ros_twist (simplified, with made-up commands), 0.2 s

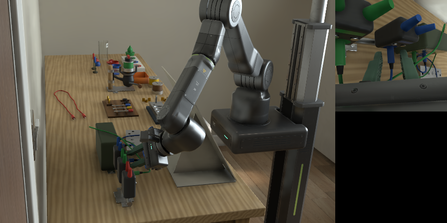R 566 285 83, 57 -58 -58, 0 -71 71, 29. Base. Camera 787 1460 692, -25 -90 -36, -97 25 4

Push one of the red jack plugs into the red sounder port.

twist: {linear: {x: -0.035, y: 0.056, z: 0.062}, angular: {x: 0.00, y: 0.00, z: 0.00}}
gripper: {position: 0.029}
cmd_vel: {linear: {x: 0.000, y: 0.000}, angular: {z: 0.00}}
